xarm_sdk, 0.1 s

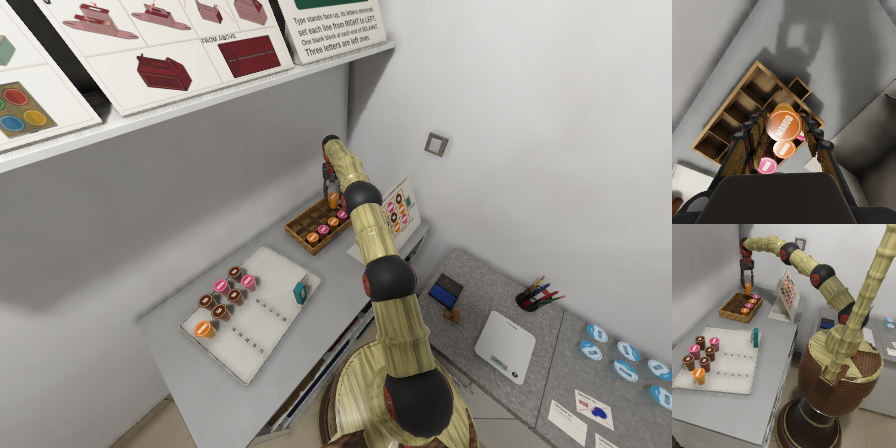R 869 -93 985, -1 -1 -100, -30 -95 1, 52. Base. Camera 59 165 1752, 62 -21 -76, -32 -95 0
arm.set_servo_cartesian([869.4, -92.6, 984.8, 179.2, 0.4, -17.4])
arm.set_gripper_position(336)
base.move(0.0, 0.0, 0.0)

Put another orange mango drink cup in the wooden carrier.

arm.set_servo_cartesian([869.0, -91.8, 986.1, 179.1, 0.2, -17.3])
arm.set_gripper_position(278)
